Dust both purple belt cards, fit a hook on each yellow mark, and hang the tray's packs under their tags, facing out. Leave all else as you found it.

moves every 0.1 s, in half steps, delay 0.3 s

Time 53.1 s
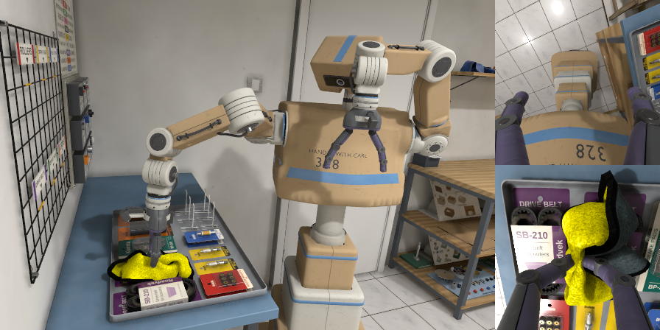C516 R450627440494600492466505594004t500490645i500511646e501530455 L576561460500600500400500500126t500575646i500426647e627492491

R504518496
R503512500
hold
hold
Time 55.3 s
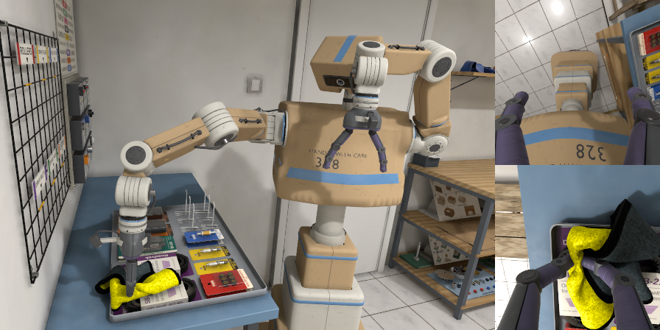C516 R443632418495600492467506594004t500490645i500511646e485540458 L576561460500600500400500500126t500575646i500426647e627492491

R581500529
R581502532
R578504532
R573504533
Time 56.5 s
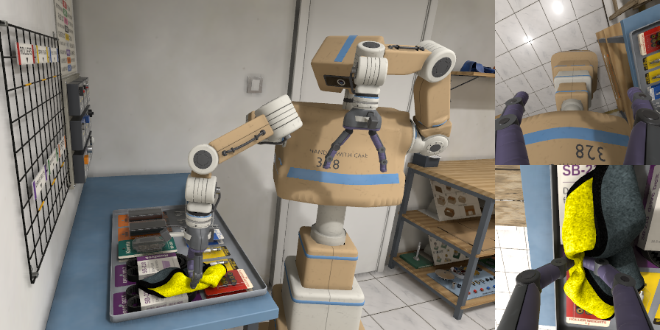C516 R476633432495599491466507594004t500490645i500510645e522532453 L576561460500600500400500500126t500575646i500426647e627492491

R454500486
R470498492
hold
R497500500
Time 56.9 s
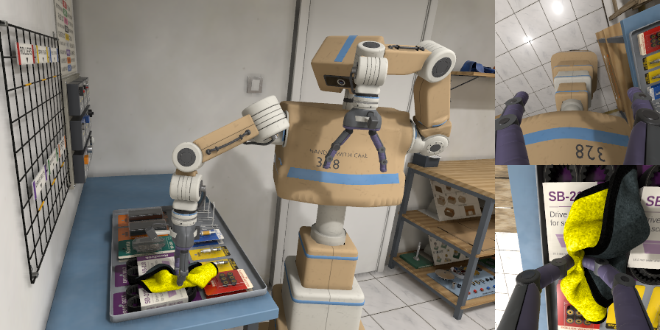C516 R466633431496600491466507594004t500490645i500511645e512534452 L576561460500600500400500500126t500575646i500426647e627492491

hold
hold
R499490501
R499478501
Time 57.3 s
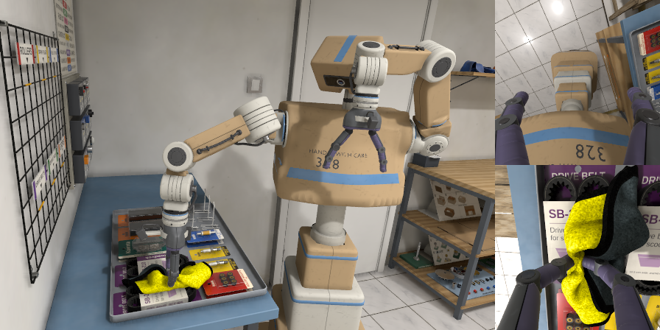C516 R463632431495600491467506594004t500490645i500511645e510534452 L576561460500600500400500500126t500575646i500426647e627492491

R500458503
R499436507499500501500
R494416516496500504500
R489402525493500505500
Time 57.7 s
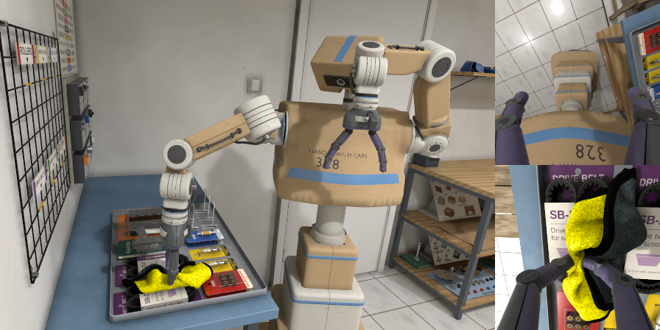C516 R463630431495600491467507594004t500490645i500511645e511533453 L576561460500600500400500500126t500575646i500426647e627492491

R481394534492500506500
R477394541492500509500e509434532
R473394548492502509500e508434536
R469402553492502509500e505444537
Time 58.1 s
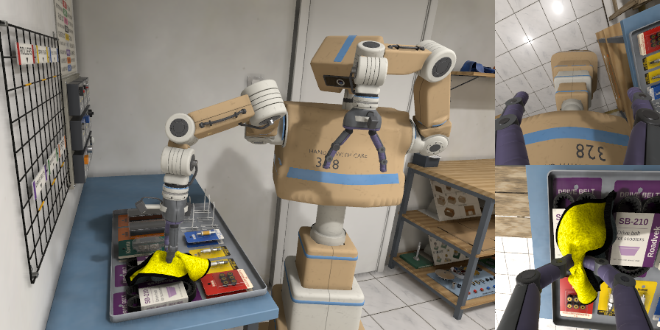C516 R461614433493599488466509594004t500490645i500511645e514522456 L576561460500600500400500500126t500575646i500426647e627492491

R464418562494502510500e499456531
R456430573497502513500e493462529
R450444584498500514500
R446456591501498514500
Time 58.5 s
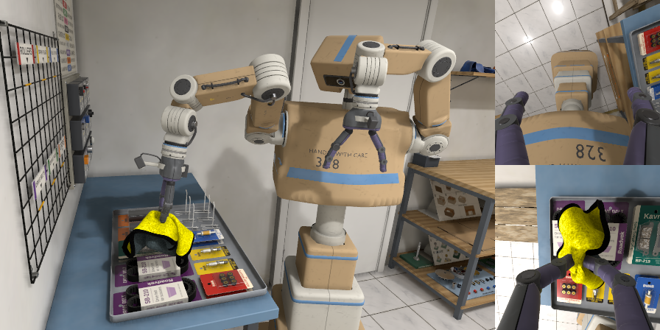C516 R454591444485597481466513593004t500490645i500511645e517506465 L576561460500600500400500500126t500575646i500426647e627492491

R442468596505494515500
R439478596508490515500
R438486597512486516500
R441492597515482516500
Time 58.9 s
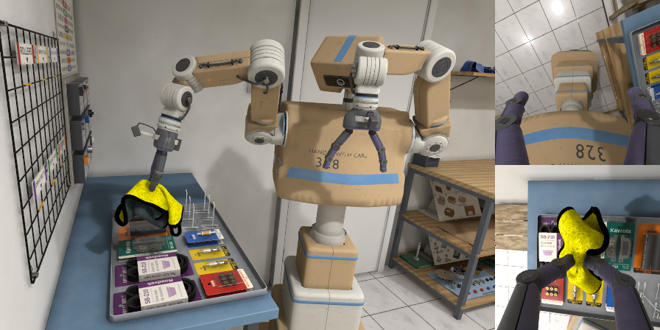C516 R444581459477595479465512593004t500490645i500511645e513501470 L576561460500600500400500500126t500575646i500426647e627492491

R450496587515482513500e450496517
R456496576513484512500
R468496554510488509500
R481496534507492507500
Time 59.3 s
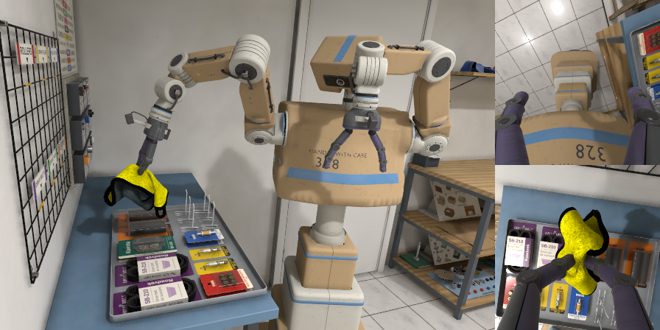C516 R429578482467593484453499588004t500490645i500511646e500499475 L576561460500600500400500500126t500575646i500426647e627492491

R494496516
R499496507
hold
hold
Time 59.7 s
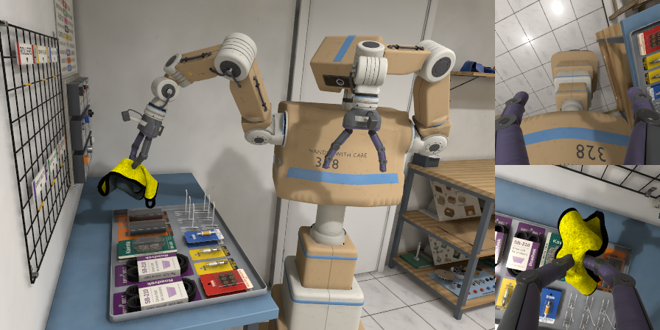C516 R423578492464592487447491584004t500490645i500511646e495498477 L576561460500600500400500500126t500575646i500426647e627492491

hold
hold
hold
hold
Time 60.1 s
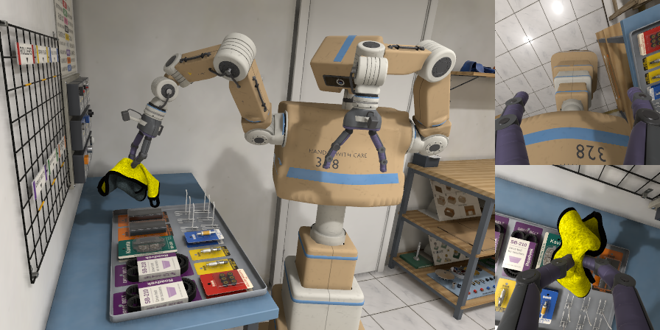C516 R422578492463592488447490584004t500490645i500511646e495499477 L576561460500600500400500500126t500575646i500426647e627492491

hold
hold
hold
hold
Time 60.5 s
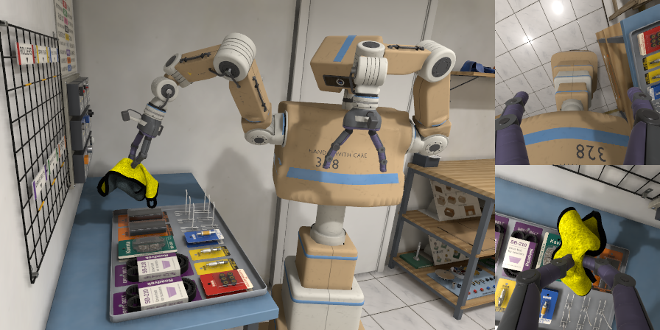C516 R422578492463592488447490584004t500490645i500511646e495499477 L576561460500600500400500500126t500575646i500426647e627492491

hold
hold
hold
hold
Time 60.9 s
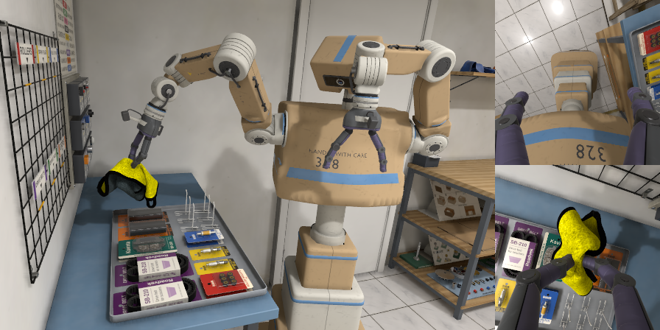C516 R422578492463592488447490584004t500490645i500511646e495499477 L576561460500600500400500500126t500575646i500426647e627492491

hold
hold
hold
hold
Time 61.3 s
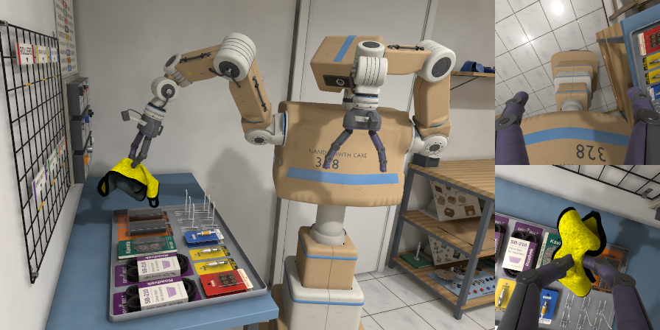C516 R422578492463592488447490584004t500490645i500511646e495499477 L576561460500600500400500500126t500575646i500426647e627492491

hold
hold
hold
hold
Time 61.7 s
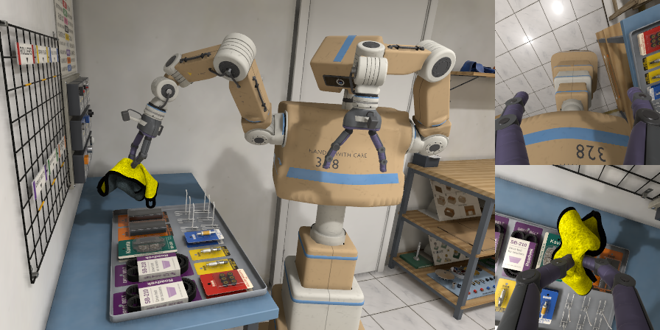C516 R422578492463592488447490584004t500490645i500511646e495499477 L576561460500600500400500500126t500575646i500426647e627492491

hold
B499507493
B498521479
B497536463
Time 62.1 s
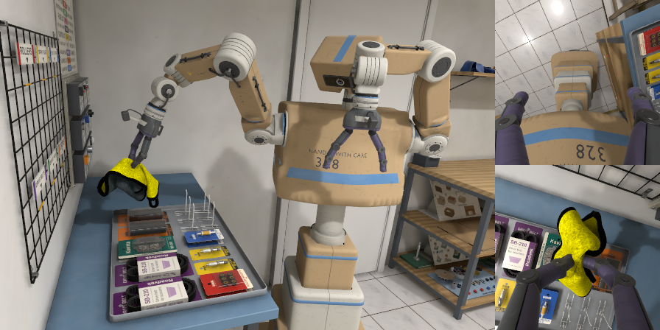C516 R422578492463592488447490584004t500490645i500511646e495499477 L576561460500600500400500500126t500575646i500426647e627492491

B497547452
B496551448
B496550449
B497541458
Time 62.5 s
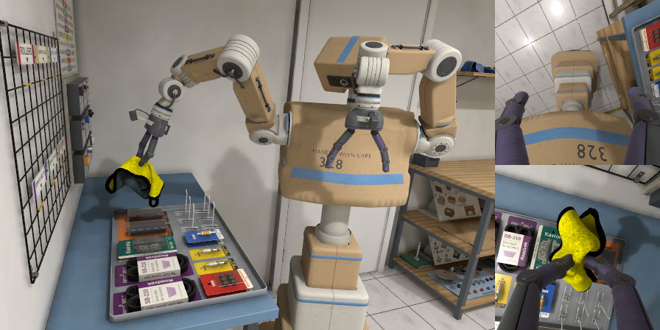C516 R431578506462592490453490588004t500490645i500511646e505498486 L581561462500600500400500507126t500575646i500426647e638492488

B498528472
hold
hold
hold
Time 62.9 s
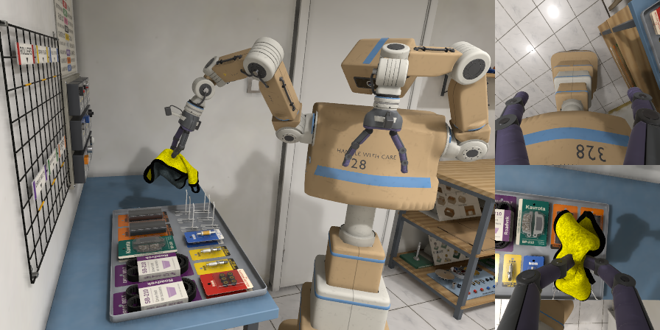C516 R449577528461592495465490593004t500490645i500511646e516499498 L592561464500600500402500521126t500575646i500426647e648492484

hold
hold
hold
hold
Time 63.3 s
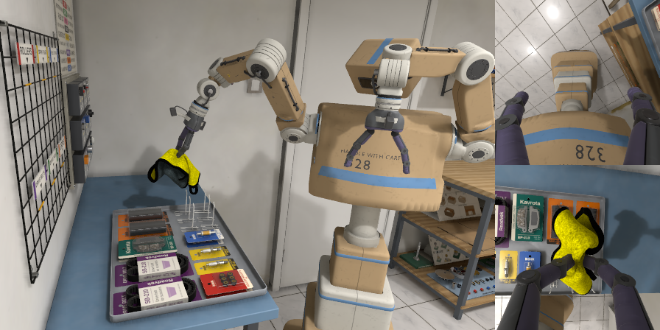C516 R449578529462592496466490594004t500490645i500511646e516499498 L591561464501600500402501522126t500575646i500426647e648492483

hold
hold
hold
hold
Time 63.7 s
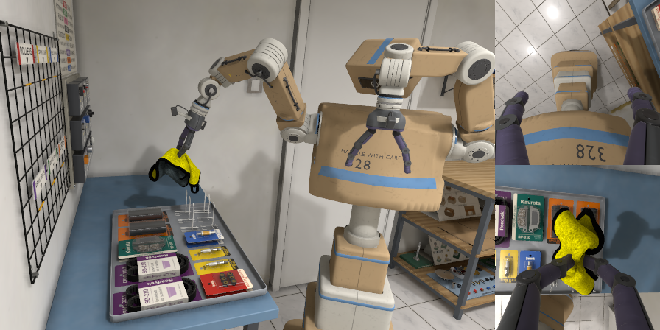C516 R450578529461592496466490594004t500490645i500511646e517499498 L592561464500600500402500521126t500575646i500426647e649492483

hold
hold
hold
hold
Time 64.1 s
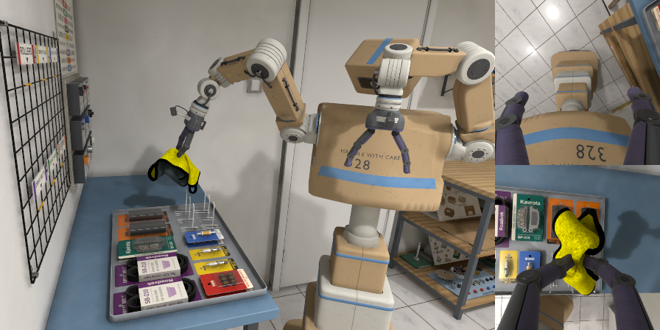C516 R449578529461592496466490594004t500490645i500511646e517499498 L592561464500600500402500521126t500575646i500426647e649492483

hold
hold
hold
hold
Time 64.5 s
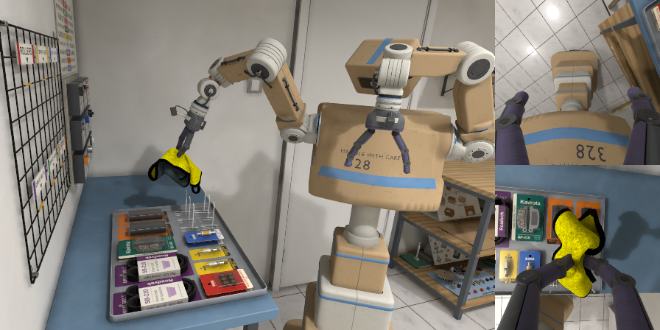C516 R449578529461592496466490594004t500490645i500511646e517499498 L592561464500600500402500521126t500575646i500426647e649492483

hold
hold
hold
hold
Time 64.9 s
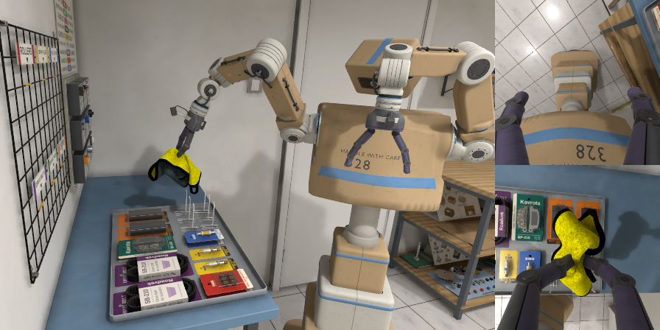C516 R449578529461592496466490594004t500490645i500511646e517499498 L592561464500600500402500522126t500575646i500426647e649492483

hold
hold
hold
hold
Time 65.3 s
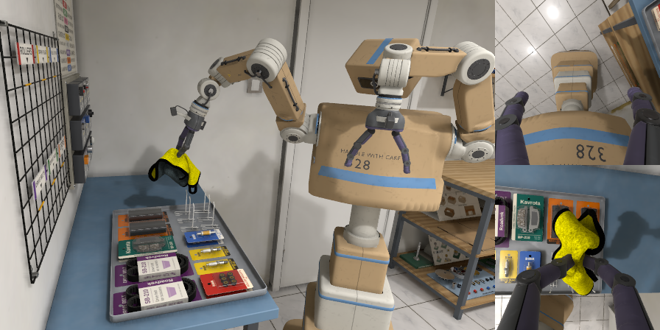C516 R449578529461592496466490594004t500490645i500511646e517499498 L592561464500600500402500521126t500575646i500426647e649492483

hold
hold
hold
hold
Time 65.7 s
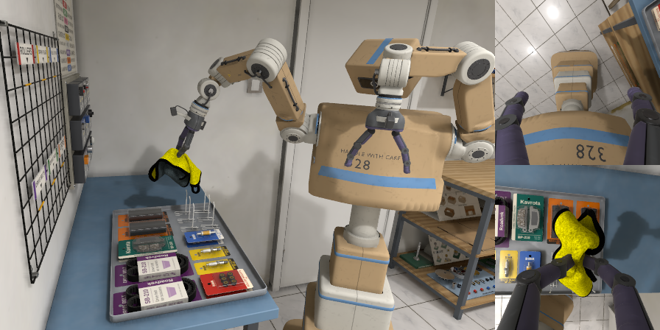C516 R449578529461592496466490594004t500490645i500511646e517499498 L592561464500600500402500521126t500575646i500426647e649492483

hold
hold
hold
hold
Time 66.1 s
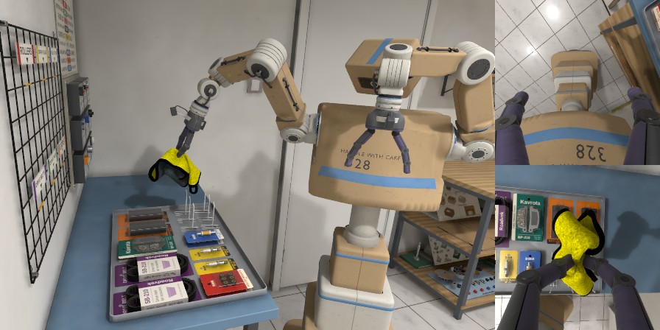C516 R449578529461592496466490594004t500490645i500511646e517499498 L592561464500600500402500522126t500575646i500426647e649492483

hold
hold
hold
hold
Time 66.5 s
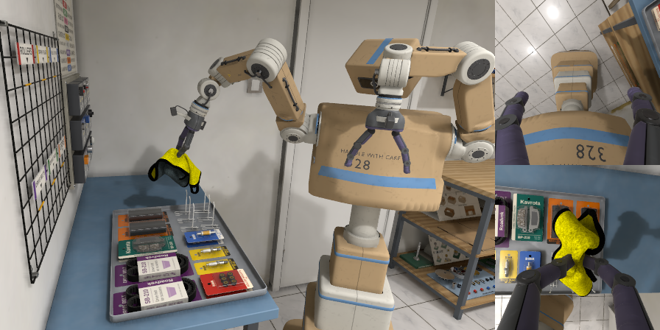C516 R449578529461592496466490594004t500490645i500511646e517499498 L592561464500600500402500522126t500575646i500426647e649492483

R498496514501500501500
R492496527503500503500
R482496551506500502500
R473496570509500505500
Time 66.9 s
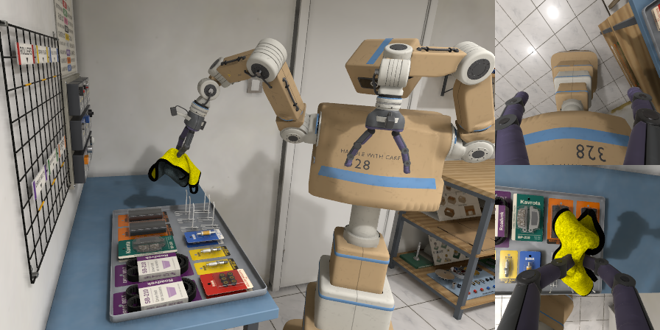C516 R449578529461592496466490594004t500490645i500511646e517499498 L592561464500600500402500522126t500575646i500426647e649492483

R466496590512500508500
R461496602515500508500t500524486
R458496607515500508500
R458496610516500509500
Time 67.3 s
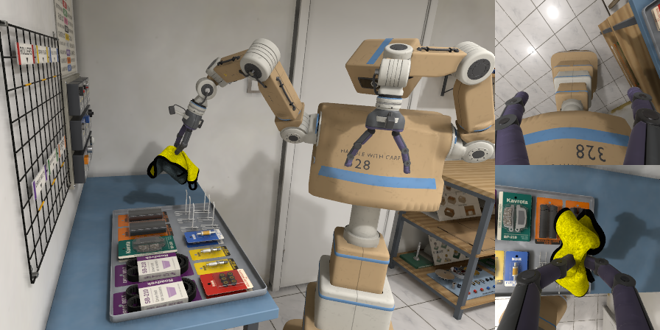C516 R444578542459591501466484593004t500490645i500511646e508499505 L592561464500600500402500521126t500575646i500426647e649492483

R458496610516500509500
R458496607516500509500e459514565
R460498606516500509500
R458500607516500509500i500464477
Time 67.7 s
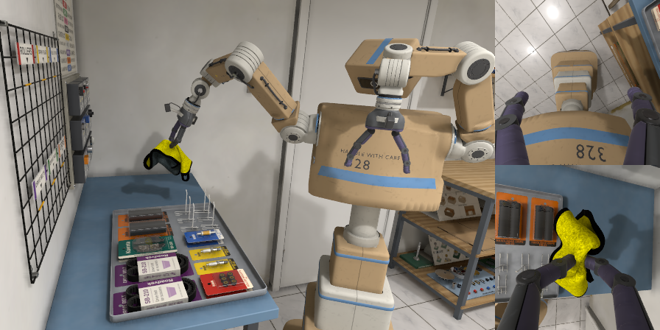C516 R435578565454588510467472590004t500491645i500511646e497502518 L592561464500600500402500521126t500575646i500426647e649492483

R462514600513502506500
R462532594512502505500
R467552583509502505500e455564557
R472570571507500504500e453582547
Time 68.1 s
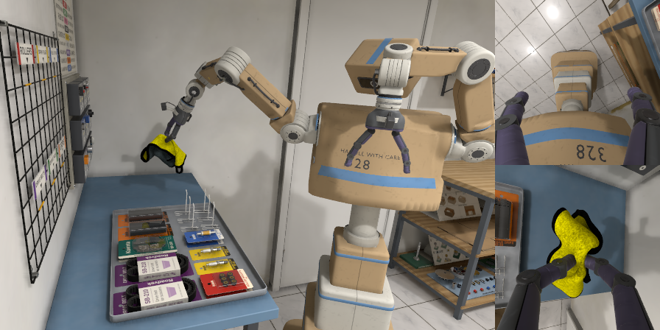C516 R425578588451585519468462587004t500491645i500511646e489507532 L592561464500600500402500521126t500575646i500426647e649492483

R478582555506500502500e460586536
R485590541504502501500e466584526
R494594524
R501590511
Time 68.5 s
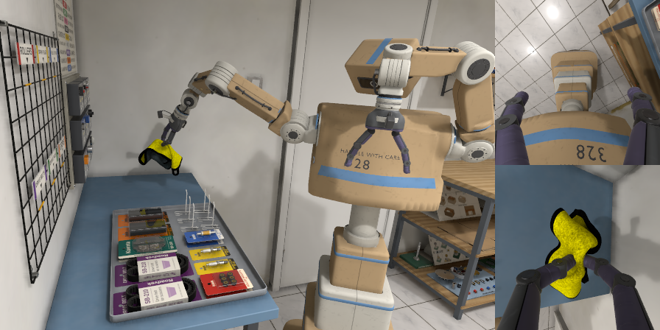C516 R418591604450583524469456585004t500491644i500511646e481522543 L592561464500600500402500522126t500575646i500426647e649492483

R503592503
R503590500501500501500
R503580500
R503572500
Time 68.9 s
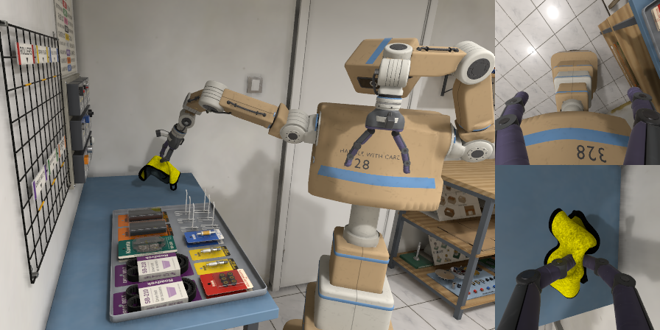C516 R416610608450583526470456584004t500491644i500511646e477532546 L592561464500600500402500521126t500575646i500426647e649492483

R503554500
R503538500
R503526500
R503514500
